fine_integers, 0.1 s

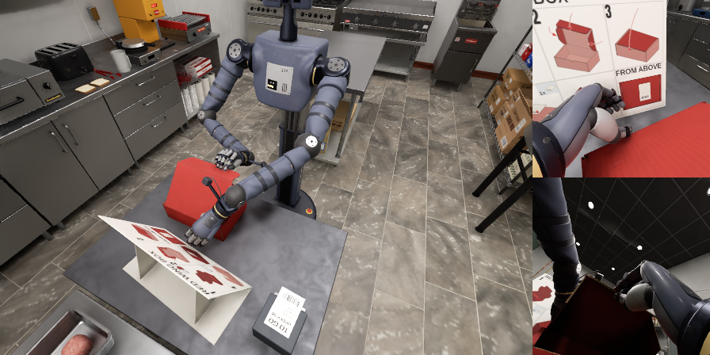R 522 -13 190, 100 7 -2, 2 0 100, 0, tips 16 41 124, 22 54 126, 4 55 124, -12 53 121, -27 52 109. L 745 6 81, 0 -56 -83, -100 0 0, 37, tips 15 -22 124, 21 -74 125, 4 -74 125, -13 -75 122, -27 -77 109. Base. Camera 1053 475 845, -62 -35 -70, -50 87 0
52184,-1294,19024,11879,12802,12540,0,1559,4096,12395,2207,5358,12563,434,5518,12439,-1178,5319,12065,-2745,5215,10875,74545,608,8133,18780,-18847,5819,3713,1535,-2199,12394,2098,-7425,12540,410,-7400,12534,-1259,-7470,12184,-2737,-7668,10889,0,0,0

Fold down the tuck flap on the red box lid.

53489,-1412,17182,12027,12946,12449,0,2129,7994,10126,1868,3076,11424,506,4252,11978,-1151,5080,11976,-2748,5197,10869,74524,496,7492,18793,-18834,5783,5200,1442,-740,12478,2092,-7484,12478,386,-7324,12530,-1257,-7484,12187,-2705,-7649,10885,-5,1,-1
